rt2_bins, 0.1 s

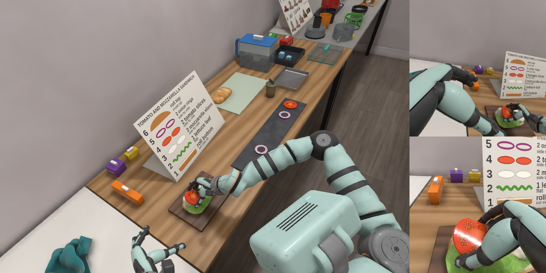R 654 33 65, 11 63 -77, 99 -15 2, 38, tips 12 3 105, 13 72 105, 5 37 58. L 449 208 309, 40 -77 -49, -87 -49 6, 81, tips 13 10 103, 18 -89 104, 3 -89 105. Base. Camera 137 240 887, 63 -35 -69, -56 -83 -9

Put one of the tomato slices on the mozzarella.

0 128 127 127 128 128 128 181 128 128 128 128 128 128 128 128 128 128 128 128 128 128 128 0 128 128 128 128 128 128 128 128 128 128 128 128
